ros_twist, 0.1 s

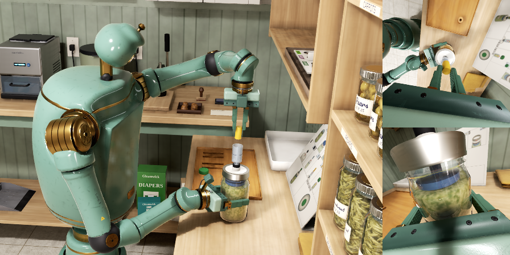R 489 129 79, 75 65 -10, 66 -75 0, 98. L 479 141 325, -1 -1 -100, 98 21 -1, 20. Base. Camera 710 -1368 901, -23 90 -36, 96 26 3

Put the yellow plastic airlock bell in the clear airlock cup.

right_twist: {linear: {x: 0.000, y: 0.000, z: 0.000}, angular: {x: 0.00, y: 0.00, z: 0.00}}
right_gripper: {position: 0.088}
left_twist: {linear: {x: 0.006, y: -0.058, z: -0.011}, angular: {x: 0.00, y: 0.00, z: 0.00}}
left_gripper: {position: 0.014}
cmd_vel: {linear: {x: 0.000, y: 0.000}, angular: {z: 0.00}}
